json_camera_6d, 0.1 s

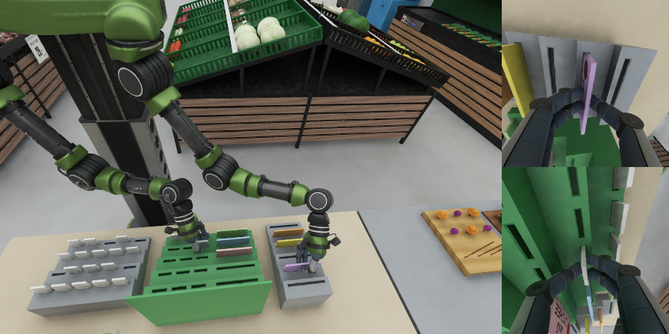R -177 273 849, 21 65 73, -10 -73 68, 2, tips 0 -10 144, 12 9 146, -12 9 146. L 173 321 771, -20 80 57, 14 59 -79, 2, tips 0 10 145, 12 -10 147, -12 -9 147. Base. Camera 1730, 5 -69 -72
{"right": {"position": [-0.177, 0.273, 0.849], "rotation": [-0.973, 0.216, 0.085, -0.103, -0.730, 0.676], "gripper": 0.002, "thumb": [0.000, -0.010, 0.144], "index": [0.012, 0.009, 0.146], "middle": [-0.012, 0.009, 0.146]}, "left": {"position": [0.173, 0.321, 0.771], "rotation": [0.970, 0.076, 0.230, 0.142, 0.594, -0.792], "gripper": 0.002, "thumb": [0.000, 0.010, 0.145], "index": [0.012, -0.010, 0.147], "middle": [-0.012, -0.009, 0.147]}, "base": [0.000, 0.000, 0.000]}

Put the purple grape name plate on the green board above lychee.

{"right": {"position": [-0.176, 0.271, 0.848], "rotation": [-0.973, 0.216, 0.085, -0.103, -0.730, 0.676], "gripper": 0.005, "thumb": [0.000, -0.012, 0.144], "index": [0.012, 0.011, 0.146], "middle": [-0.012, 0.012, 0.146]}, "left": {"position": [0.173, 0.313, 0.762], "rotation": [0.970, 0.075, 0.230, 0.142, 0.593, -0.793], "gripper": 0.000, "thumb": [0.000, 0.001, 0.142], "index": [0.012, -0.004, 0.145], "middle": [-0.012, -0.001, 0.144]}, "base": [0.000, 0.000, 0.000]}
